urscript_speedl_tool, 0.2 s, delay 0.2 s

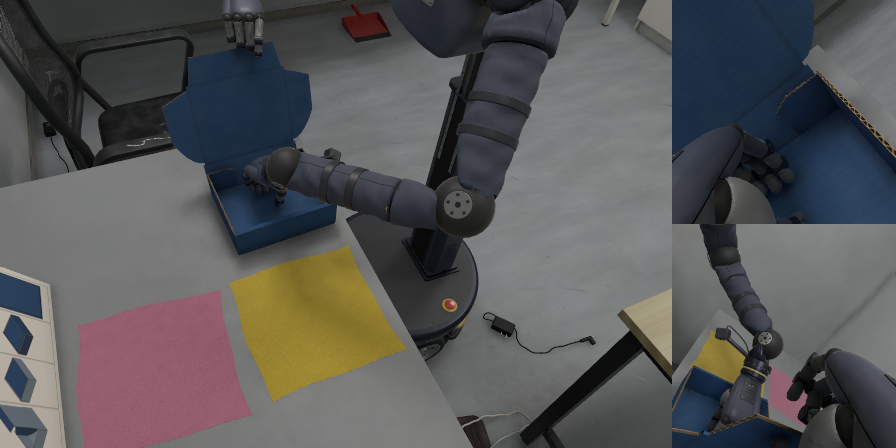R -125 577 894, 10 90 -42, 21 -43 -88, 21, tips 16 22 106, 17 73 108, 6 44 74, -10 40 66, -21 39 60. L -89 814 751, -3 100 6, 44 6 -90, 28, tips 15 -26 124, 21 -68 125, 4 -68 125, -13 -69 121, -28 -70 109. Base. Camera 1633, 4 77 64, 100 -6 0

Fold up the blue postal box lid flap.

speedl(in_tool([0.028, 0.121, 0.033, 0.12, -0.03, -0.02]), a=5) # right
rq_move(198) # right
set_thumb([0.000, 0.000, 0.000]) # right
set_index([0.000, 0.000, 0.000]) # right
set_middle([0.000, 0.000, 0.000]) # right
set_ring([0.000, 0.000, 0.000]) # right
set_little([0.000, 0.000, 0.000]) # right
speedl(in_tool([0.000, 0.000, 0.000, 0.00, 0.00, 0.00]), a=5) # left
rq_move(180) # left
set_thumb([0.000, 0.000, 0.000]) # left
set_index([0.000, 0.000, 0.000]) # left
set_middle([0.000, 0.000, 0.000]) # left
set_ring([0.000, 0.000, 0.000]) # left
set_little([0.000, 0.000, 0.000]) # left
set_base([0.000, 0.000, 0.00])
